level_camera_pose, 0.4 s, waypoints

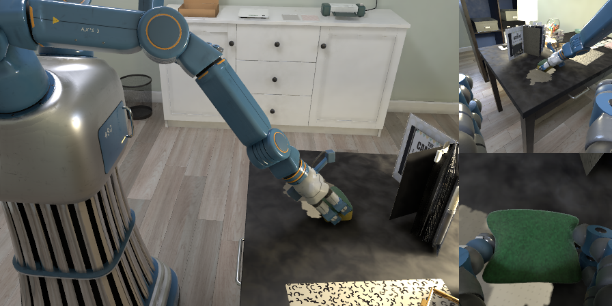R 239 570 705, 71 70 8, 19 -9 -98, 71, tips 0 -48 116, 16 45 117, -14 46 117. L -83 346 1069, 76 13 -64, -63 -8 -77, 115, tips 0 72 116, 15 -71 117, -15 -71 117. Camera 1357, 0 53 85, 100 0 0
R560642426571570508519491402071t500500500i500500500m500500500 L479586517576513436437492423115t500500500i500500500m500500500

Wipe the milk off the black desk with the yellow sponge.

R547643425571570507519491402056t500504500i499498500m499495500
